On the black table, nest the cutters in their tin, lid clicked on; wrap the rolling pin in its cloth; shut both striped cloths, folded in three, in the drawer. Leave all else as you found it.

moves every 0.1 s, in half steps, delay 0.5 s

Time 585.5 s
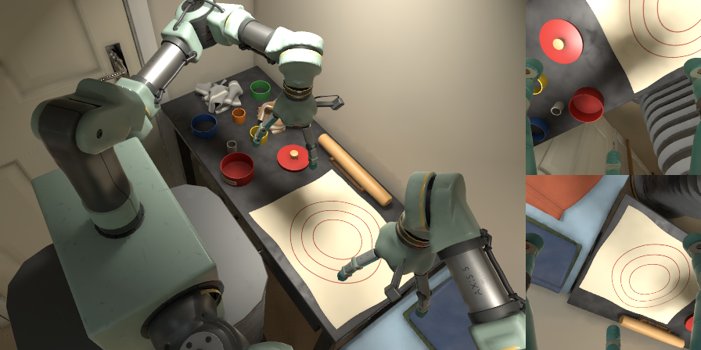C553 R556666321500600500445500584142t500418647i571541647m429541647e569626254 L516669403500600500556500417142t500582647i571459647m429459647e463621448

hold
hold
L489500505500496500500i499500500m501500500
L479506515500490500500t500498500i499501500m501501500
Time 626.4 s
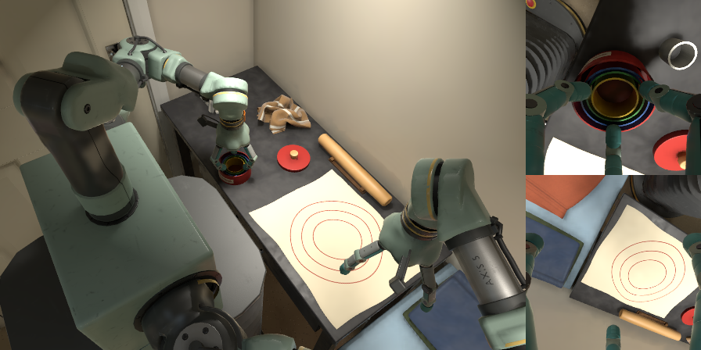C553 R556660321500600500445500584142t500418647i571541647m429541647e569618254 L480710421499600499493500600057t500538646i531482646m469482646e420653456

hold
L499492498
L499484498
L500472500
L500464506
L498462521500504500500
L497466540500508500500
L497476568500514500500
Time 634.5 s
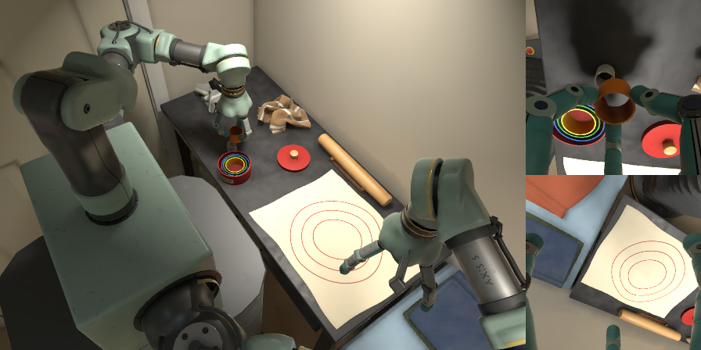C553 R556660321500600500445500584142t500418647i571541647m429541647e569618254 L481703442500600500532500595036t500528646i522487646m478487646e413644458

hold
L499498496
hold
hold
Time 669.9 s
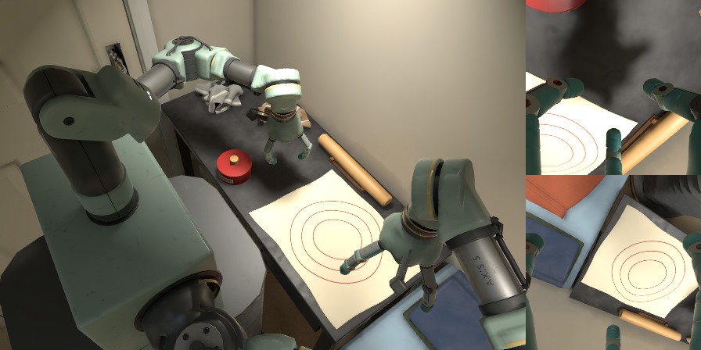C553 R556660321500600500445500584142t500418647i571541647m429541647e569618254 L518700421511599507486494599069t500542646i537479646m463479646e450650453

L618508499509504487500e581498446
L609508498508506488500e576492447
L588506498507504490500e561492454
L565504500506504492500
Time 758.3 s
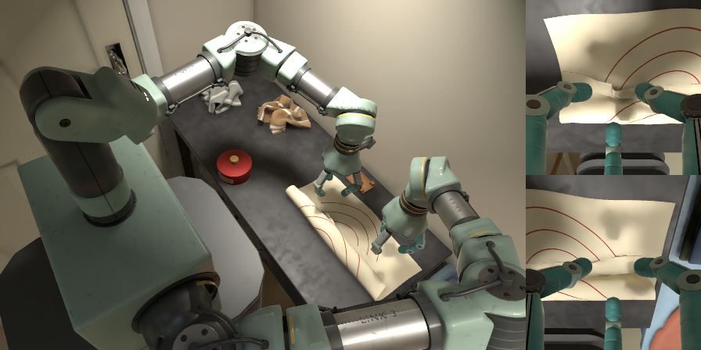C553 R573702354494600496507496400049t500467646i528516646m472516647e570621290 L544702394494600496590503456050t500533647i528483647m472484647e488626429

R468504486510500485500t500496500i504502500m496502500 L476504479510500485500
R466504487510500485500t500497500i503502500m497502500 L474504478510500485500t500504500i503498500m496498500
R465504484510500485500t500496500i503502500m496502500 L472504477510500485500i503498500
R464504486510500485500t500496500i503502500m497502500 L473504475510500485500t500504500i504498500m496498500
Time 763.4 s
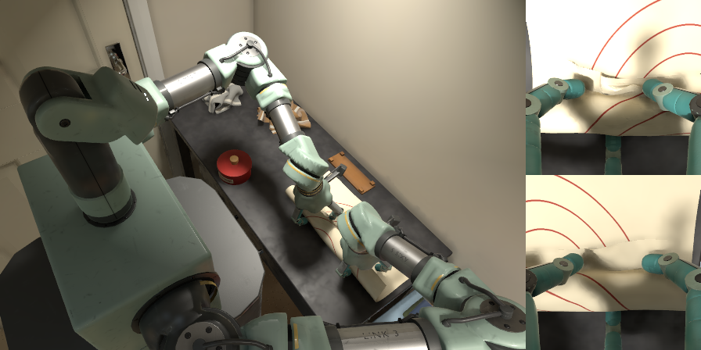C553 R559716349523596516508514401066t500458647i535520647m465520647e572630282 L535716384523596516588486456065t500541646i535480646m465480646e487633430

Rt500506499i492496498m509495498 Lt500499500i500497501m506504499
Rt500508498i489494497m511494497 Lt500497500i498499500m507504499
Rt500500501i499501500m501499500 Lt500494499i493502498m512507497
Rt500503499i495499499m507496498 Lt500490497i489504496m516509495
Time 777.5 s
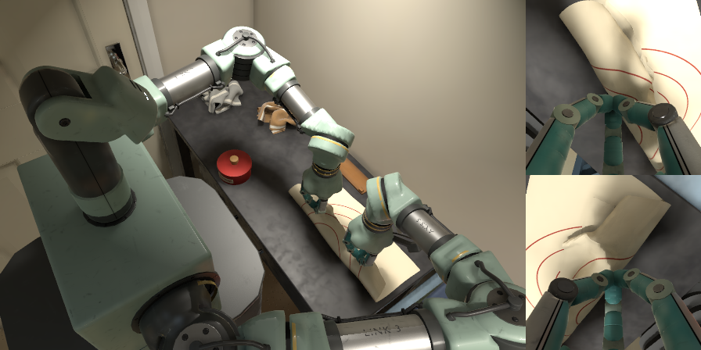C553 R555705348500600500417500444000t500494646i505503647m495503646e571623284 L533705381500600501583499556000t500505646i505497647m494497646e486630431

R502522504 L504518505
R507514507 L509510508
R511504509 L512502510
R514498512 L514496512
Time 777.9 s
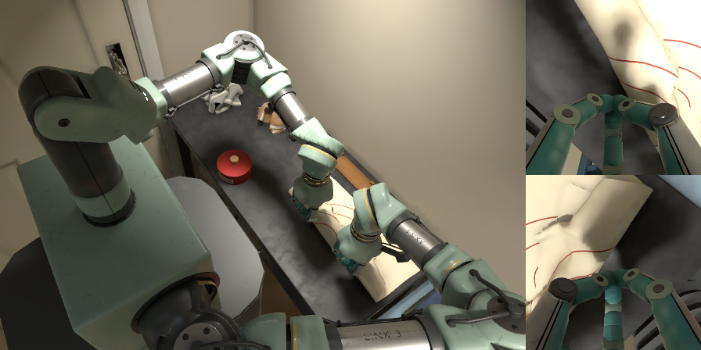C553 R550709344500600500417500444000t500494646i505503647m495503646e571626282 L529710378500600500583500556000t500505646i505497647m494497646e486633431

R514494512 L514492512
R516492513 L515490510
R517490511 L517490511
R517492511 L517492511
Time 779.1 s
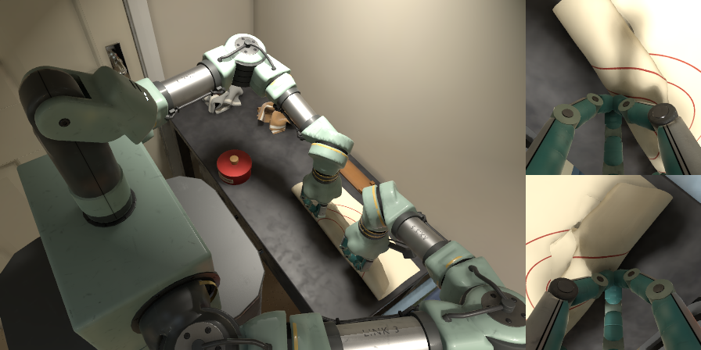C553 R555711348499600500417499444000t500494646i505503647m495503646e571628284 L535711383500600500583500556000t500505646i505497647m494497646e487634431

R516496513 L516498513
R516498513t500520487 L516498513
R516498513 L516500513
R516498513 L516500513
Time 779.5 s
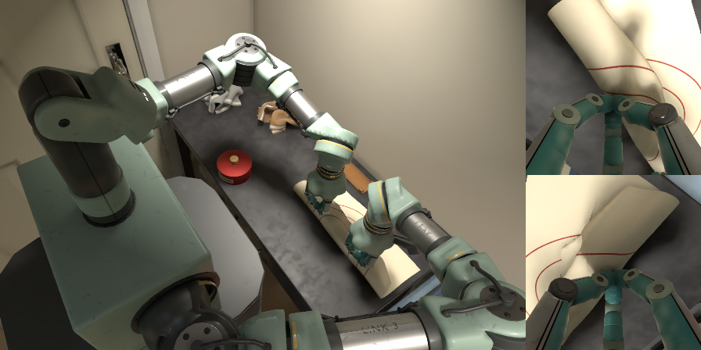C553 R558711350499600500417499444000t500494646i505503647m495503646e571627286 L538710385500600500583500556000t500505646i505496647m494497646e487633430

R516500513 L514502512
R516500513 L514502512
R516500513 L511502509
R514502512 L507504507
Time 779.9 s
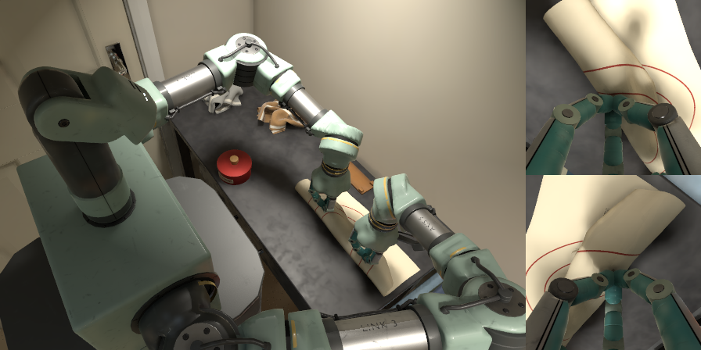C553 R561710352500600500417500444000t500495646i505503647m495503646e571626287 L540710386500600500583500556000t500505646i505496647m494496646e487633430

R511502509
R508502506
L496504502
R502502501
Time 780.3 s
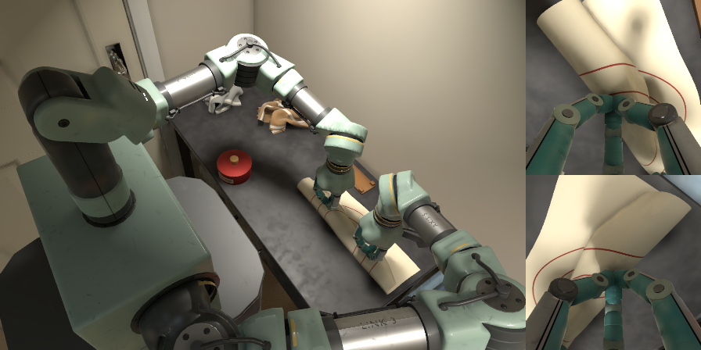C553 R563710354499600500417499444000t500494646i505503647m495503646e571626288 L543710388500600500583500556000t500505646i505496646m494497646e488633429

hold
hold
hold
hold
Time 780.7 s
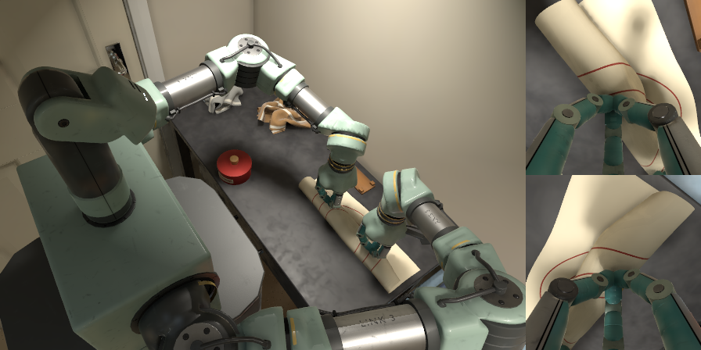C553 R566710355500600500417499444000t500494646i505504647m494503646e571626289 L544710389500600500583500556000t500505646i505497646m494497646e489633429

hold
hold
hold
hold
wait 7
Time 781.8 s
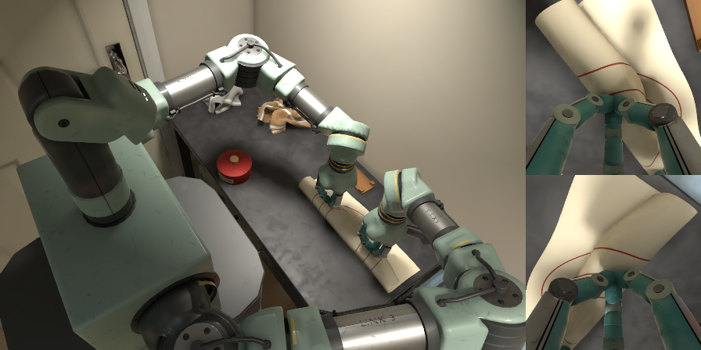C553 R566710355500600500417500444000t500494646i505503647m494503646e571626290 L544710389500600500583500556000t500505646i505497646m494497646e489633429

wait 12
R498502499 L498504503
R502502501 L499504504
R505504503 L503506507
R509504508 L506506509
R511504509 L509506511
R514506512 L513508513
R514506512 L514510514
R514506512 L513512513
R514504512 L511510512
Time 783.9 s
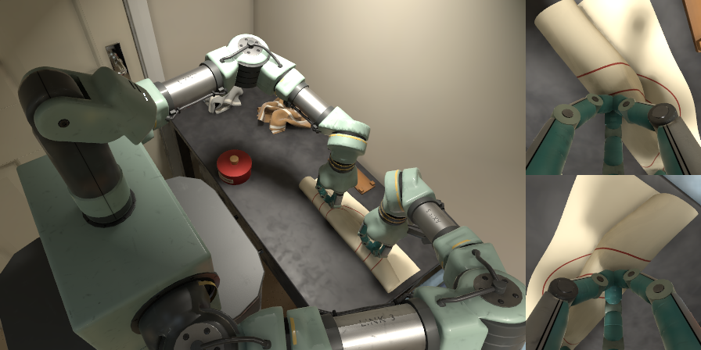C553 R567710356500600500417500444000t500494646i505503647m494503646e571627290 L545710389500600500583500556000t500505646i505496646m494497646e489633428

R511500509 L508506510
R507490507 L504498508
R502480504 L499488504
R499468502 L494476501
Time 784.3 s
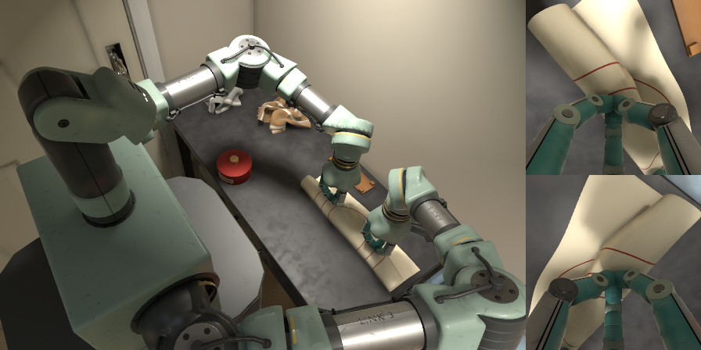C553 R569711357500600500417500444000t500494646i505503647m495503646e570627291 L547710390500600500583500556000t500505646i505496646m494497646e489633428

R497464498 L493468500
R495466497 L494466498
R495472497 L495472497
hold
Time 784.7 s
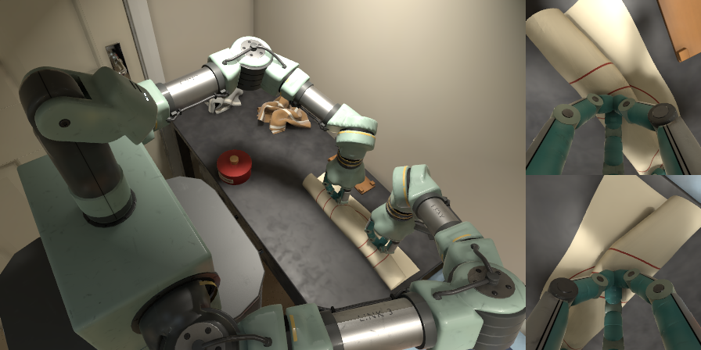C553 R571711359499600500417499444000t500494646i505503647m494503646e570628293 L550710392500600500583500556000t500506646i505497646m494497646e490633427

hold
hold
hold
R491496496 L491496496
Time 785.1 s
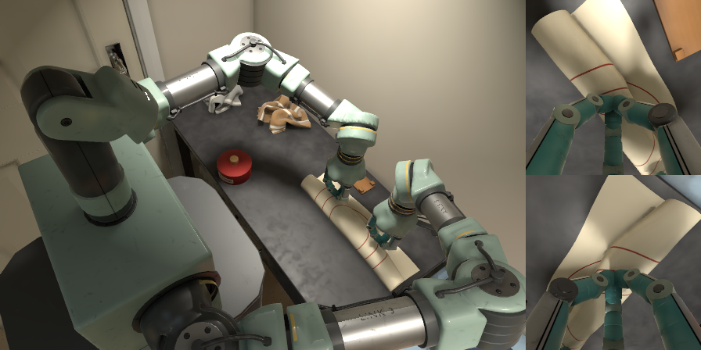C553 R571708359500600500417499444000t500494646i505503647m494503646e570625292 L549707393500600500583500556000t500505646i505496647m494497646e490631427

R482496491 L481496490
R469496482 L466498480
R456496473 L455498470
R447498465 L447500465
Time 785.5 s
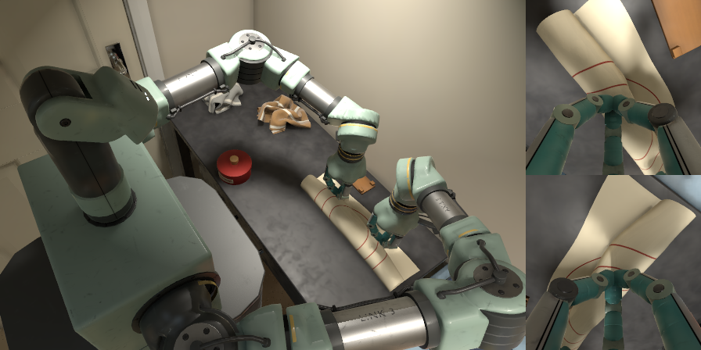C553 R571705359500600500417500444000t500494646i505503647m494503646e570624292 L549705392500600500583500556000t500505646i505496647m494497646e490630427

R443502462 L445504464
R448510466 L452514468
R457518474 L462522475
R469526482 L472530484
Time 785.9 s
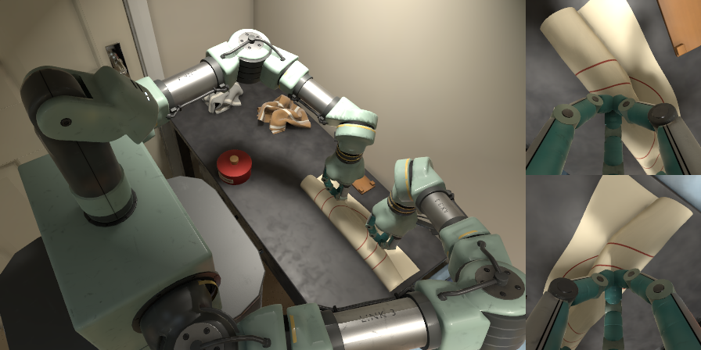C553 R570705358499600500417499444000t500494646i505503647m494503646e570623291 L547705391500600500583500556000t500505646i505496647m494497646e489629428

R480532487 L482534491
R488532492 L492532497
R497528498 L499526502
R504520505 L508516506
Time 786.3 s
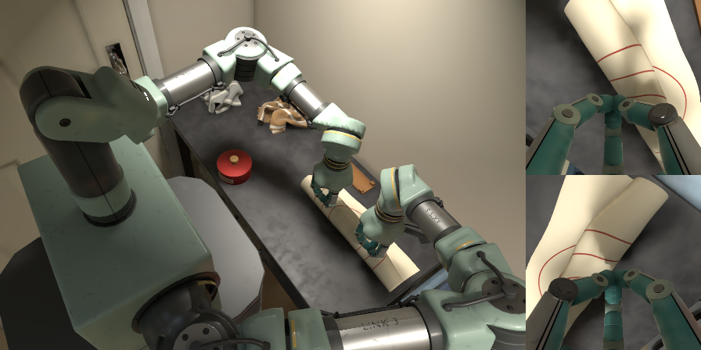C553 R562705353500600500417500444000t500494646i505503647m494503646e571623287 L540706386500600500583499556000t500505646i505496647m494497646e487630430

R509512508 L512508510
R514502512 L516498513
R516496513 L517494514
R517492514 L518490512
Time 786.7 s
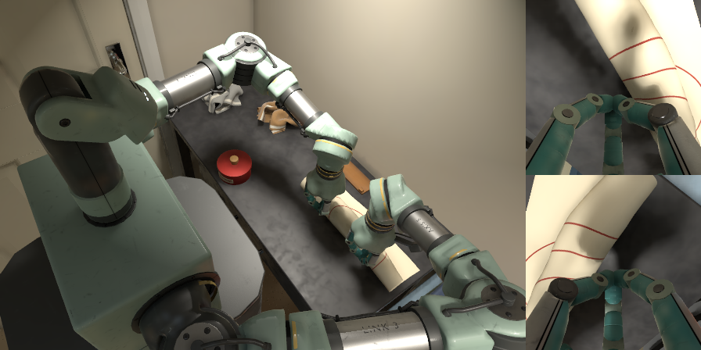C553 R558710350500600500417499444000t500494646i505503647m494503646e571626286 L537711384500600500583500556000t500505646i505496647m494497646e487633430

R517490514 L518490512
R518490512 L518490512
R518490512 L517490514
R517492514 L519490515
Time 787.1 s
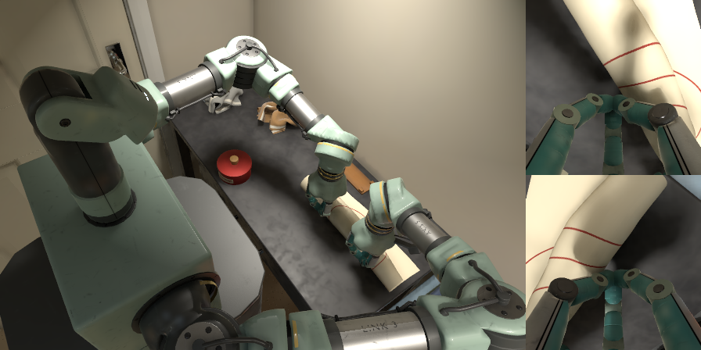C553 R559713351499600500417499444000t500494646i505503647m494503646e571628287 L538713385500600500583500556000t500505646i505496647m494497646e487635430

R519492515 L519492515
R519492515 L519492515
R520492513 L519492515
R518494512 L519492515
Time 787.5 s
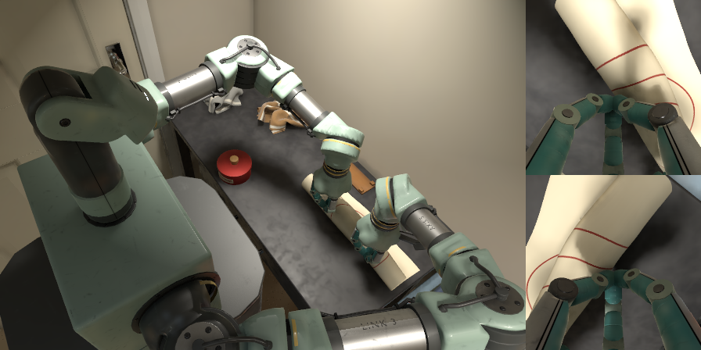C553 R563712353499600500417499444000t500494646i505503647m494503646e571628288 L542712387500600500583500556000t500505646i505496647m494497646e488634429

R517494514 L519494515
R517494514 L519494515
R519496515 L519496515
R519496515 L519496515
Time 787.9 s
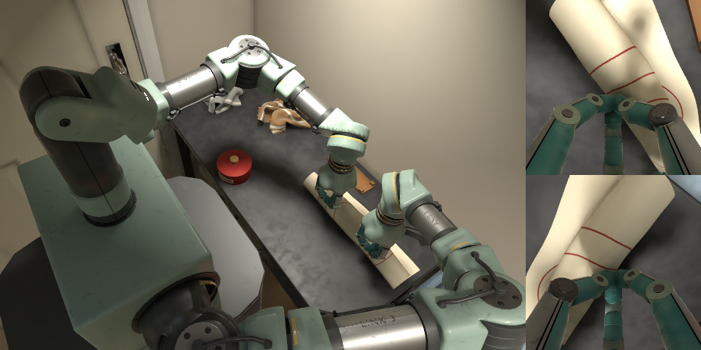C553 R566711355499600500417499444000t500494646i505503647m494503646e571627289 L545711389500600500583500556000t500505646i505496647m494497646e489633428

R519496515 L519498515
R517496514 L519498515
R517498514 L517498514
R517498514 L517498514
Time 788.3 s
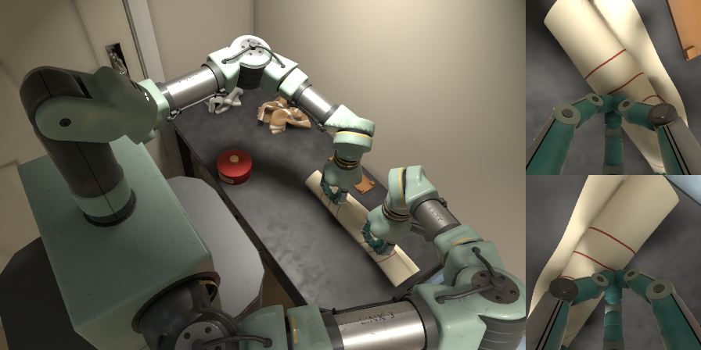C553 R569710357499600500417499444000t500494646i505503647m494503646e571627291 L548710392500600500583500556000t500505646i505496647m494497646e490633427

R519498515 L517498511
R518498512 L515492510
R518496512 L511484509
R515490510 L507474507
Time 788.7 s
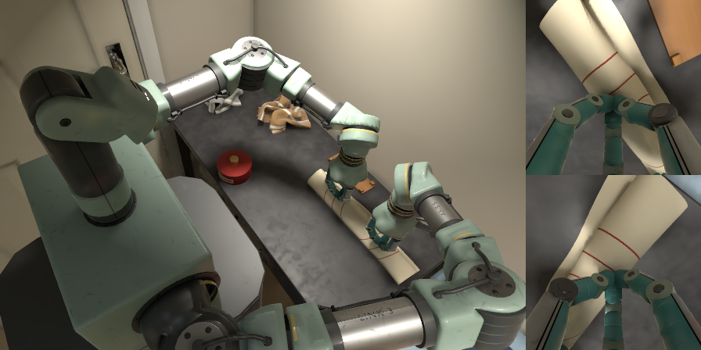C553 R572710360499600500417499444000t500494646i505503647m494503646e570627293 L551710394500600500583500556000t500505646i505496647m494497646e491633426

R511484509 L502468504
R506474506 L501468503
R501468503 L497474501
R498468499 L497482501
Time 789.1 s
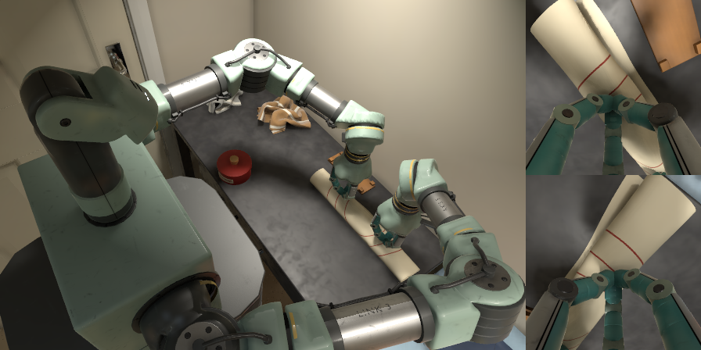C553 R575710362499600500417499444000t500494646i505503647m494503646e570628295 L554710396500600500583500556000t500505646i505497647m494497646e492633425

R498474499
hold
hold
hold
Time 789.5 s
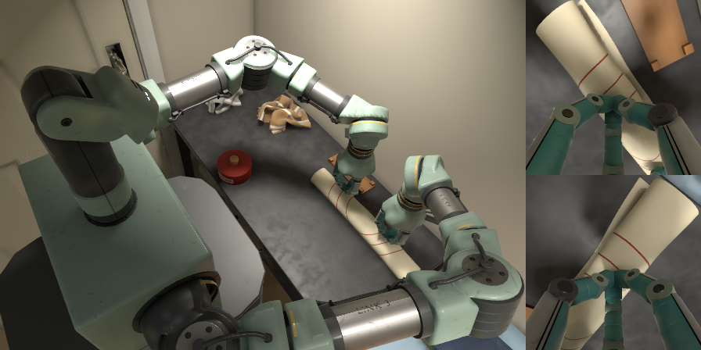C553 R578709363499600500417499444000t500494646i505503647m494503646e569627297 L556706397500600500583500556000t500505646i505496647m494497646e492631424

hold
R489496495 L490498493
R481496490 L482498488
R467498478 L468498479
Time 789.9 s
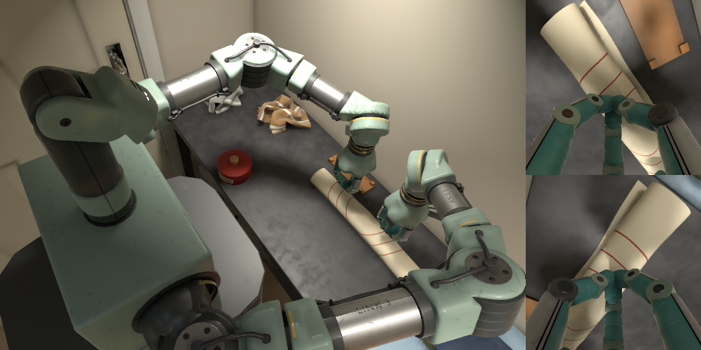C553 R578705363500600500417500444000t500494646i505503647m494503646e569625296 L556704397500600500583500556000t500505646i505496647m494497646e492630425

R455500470 L457500471
R448504466 L450504467
R448508466e504498476 L450508467
R457518471 L456518473
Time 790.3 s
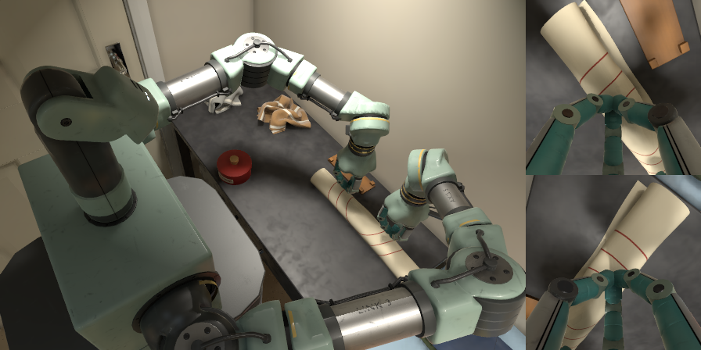C553 R577704363499600500417499444000t500494646i505503647m494503646e569624296 L555704397500600500583500556000t500505646i505496647m494497646e492630425

R467526478 L467526481
R477532487 L477532487
R486534493 L487532491
R494530498 L495530497
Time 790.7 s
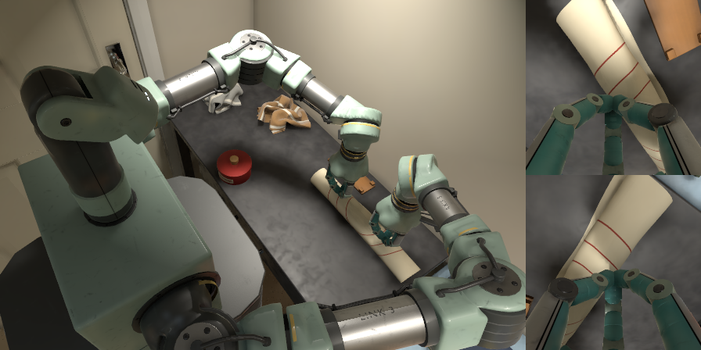C553 R571705359500600500417500444000t500494646i505503647m494503646e570624293 L550705393500600500583499556000t500505646i505496647m494497646e490629427

R502522501 L501522503
R508512506 L507514507
R512504510 L512506510
R516496513 L516498513
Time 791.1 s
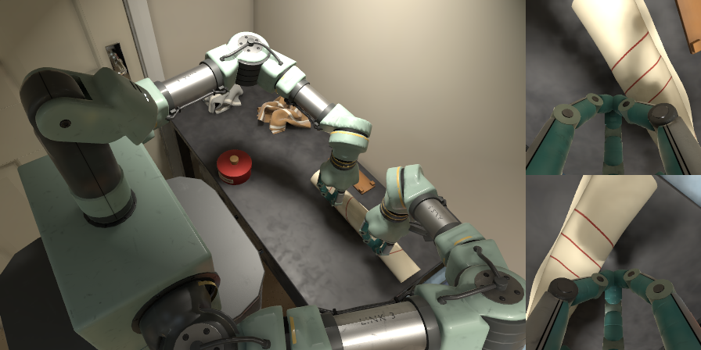C553 R567708356500600500417500444000t500494646i505503647m494503646e571625290 L545708390500600500583499556000t500505646i505496647m494497646e489632428

R517492514 L517492514
R517490514 L518490512
R518490512 L518488512
R517490514 L517490511
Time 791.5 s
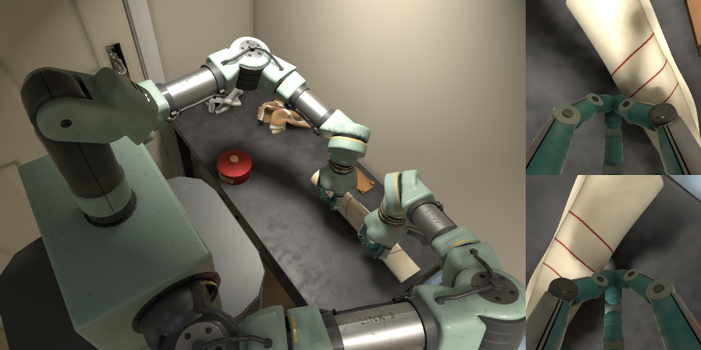C553 R567713356499600500417499444000t500494646i505503647m494503646e571628291 L545713390500600500583500556000t500505646i505496647m494497646e489634428

R520490513 L517490514
R519490515 L517492514
R519492515 L519492515
R517492514 L517492514
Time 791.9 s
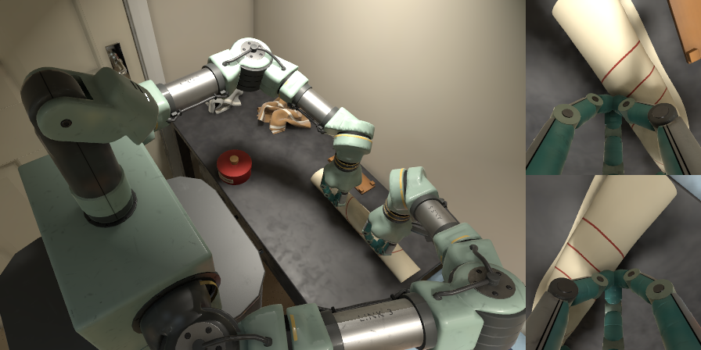C553 R570712358499600500417499444000t500494646i505503647m494503646e570628292 L548712392500600500583500556000t500505646i505496647m494497646e490634427

R518492512 L517492514
R520494513 L517492514
R520494513 L517494514
R519496515 L519494515
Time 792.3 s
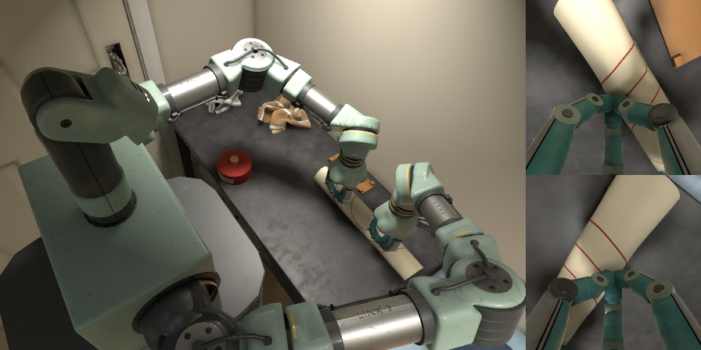C553 R573711361499600500417499444000t500494646i505503647m494503646e570627294 L551711394500600500583500556000t500505646i505496647m494497646e491634426

R519496515 L519496515
R519496515 L519498515
R520498513 L517498514
R519498515 L517500514
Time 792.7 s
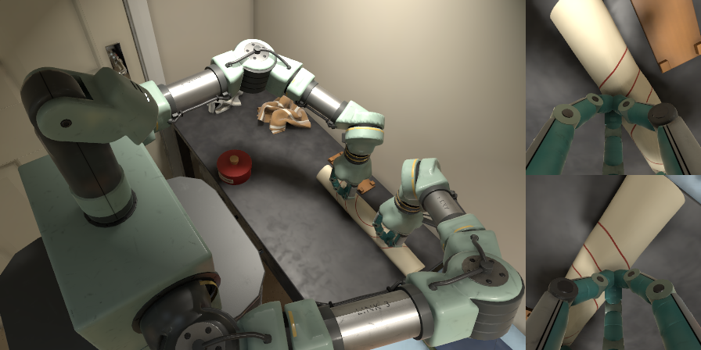C553 R577710363499600500417499444000t500494646i505503647m494503646e570627296 L555710396500600500583500556000t500505646i505496647m494497646e492633425

R519500515 L517500514
R519500515 L517502514
R517500514 L517500514
R514494512 L514494512
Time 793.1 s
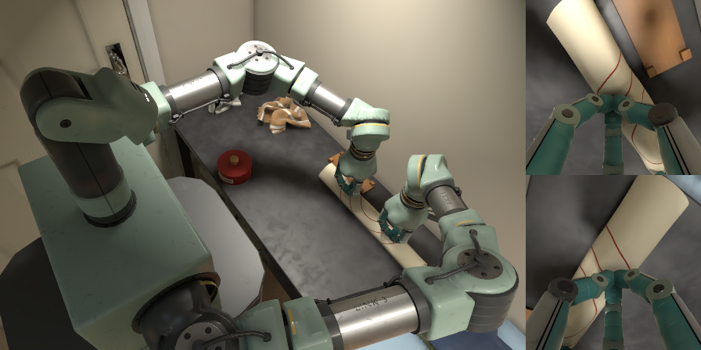C553 R580710365499600500417499444000t500494646i505503647m495503646e569628299 L558710398500600500583500556000t500505646i505496647m495497646e493633423

R511488509 L511488509
R507478504 L506478506
R503468502 L501470503
R500466500 L497468501
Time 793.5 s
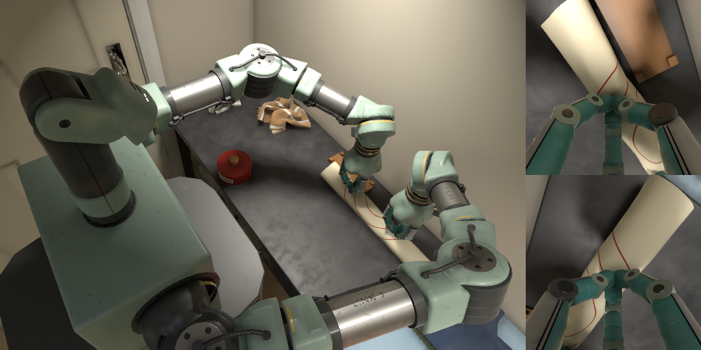C553 R583710367499600500417499444000t500494646i505504647m494503646e568628301 L561709400500600500583500556000t500505646i505496647m494497646e495634421

R498472499 L496472499
R496482499
hold
hold
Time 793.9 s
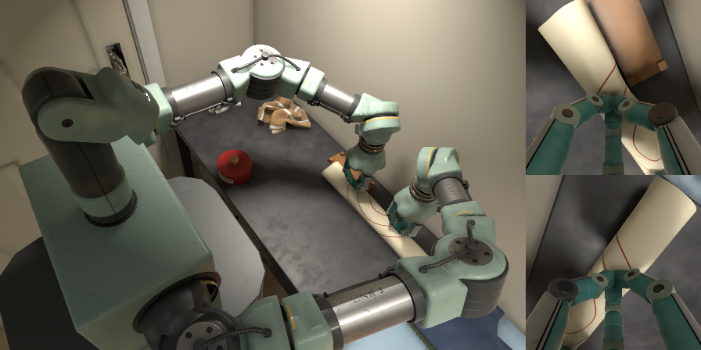C553 R585708369499600500417499444000t500494646i505503647m494503646e568628303 L563708402500600500583500556000t500505646i505496647m494497646e496633419

hold
hold
hold
hold
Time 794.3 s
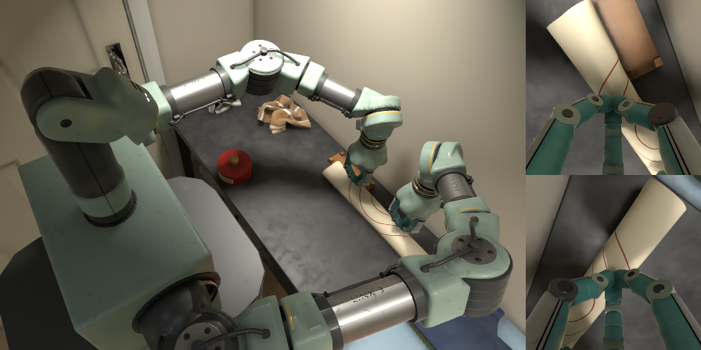C553 R585705369500600500417500444000t500494646i505503647m494503646e568625303 L563705402500600500583500556000t500505646i505496647m494497646e496631420

L496496499
hold
hold
hold
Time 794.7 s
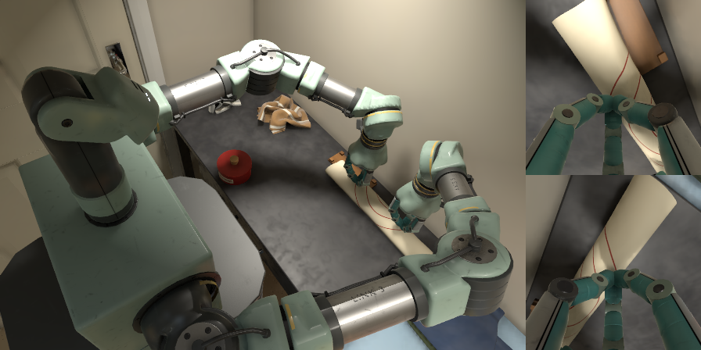C553 R585704369499600500417499444000t500494646i505503647m494503646e568625303 L563704402500600500583500556000t500505646i505496647m494497646e496631420

R493490496 L492488502
R490480493 L485476504
R482462488 L473456511
R476448486t500518489i476485481m523487482 L463438516t500481488i476514481m523514482
R469442482 L454428522500496500500i476515481
R466442482t500519488i475485480m524486481 L447428530500490500500i475515480m524514481
R464454481t500514491i481488485m518489486 L444444537499480502500t500486491i481512486m518511486
R462466485t500503497i494496494m506496495 L444460545499470502500t500496497i494504495m507504495
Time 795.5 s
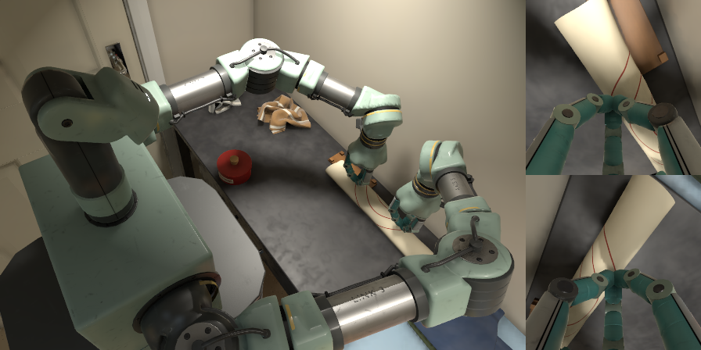C553 R585704368500600500417499444000t500494646i505503647m494503646e568625302 L563703402500600500583500556000t500505646i505496647m494497646e495630420

R464476486t500493500i506503499m495503500 L446476553499460502500t500507500i506497500m495497500
R464482486t500496500i504502500m496502500 L445486557500456500500t500504500i504498500m497498500
R464484486t500491501i508505501m492505501 L446492560500452500500t500508500i507496500m493496500
R463486487t500495501i505503501m495503501 L446494560500452500500t500504500i504498500m496498500
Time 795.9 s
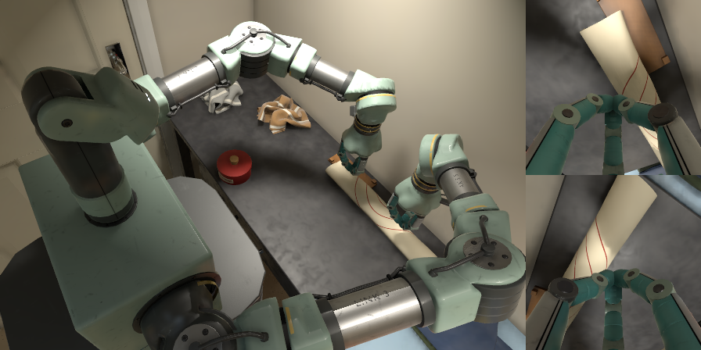C553 R582696366500600500417500444000t500494646i505503647m494503646e568619299 L557694405500600500582499558000t500506646i505496647m494497646e490623427

R463484487t500493500i507504500m493504500 L446494560500450500500t500507500i507496500m493496500
R464486486t500497500i504502500m497502500 L446494560500450500500t500504500i504498500m496498500
R466486487t500494500i505503500m495503500 L446494560500450500500t500506500i506497500m494496500
R466486487t500496500 L446496560500450500500
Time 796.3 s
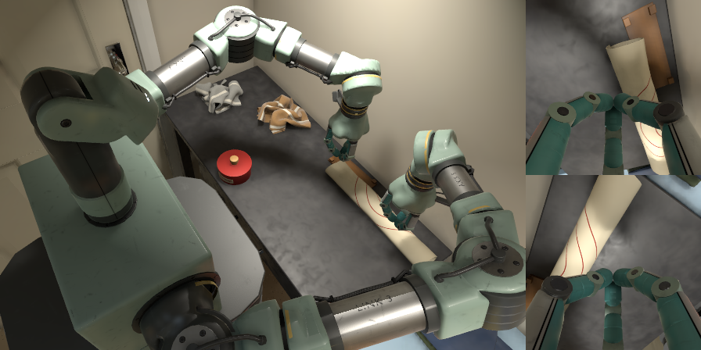C553 R576692364500600500417500444004t500489646i508505646m491505646e569616296 L549689413500600500570500571004t500510646i508495646m492495646e482620434

R464486488t500494500i505503500m495503500 L447496558500450500500t500506500i505497500m495497500
R463486487t500497500 L447496558500450500500i504497500
R464486486t500495500i505503500m495503500 L447496558500450500500t500505500i505497500m495497500
R464486486 L446494560500450500500t500504500
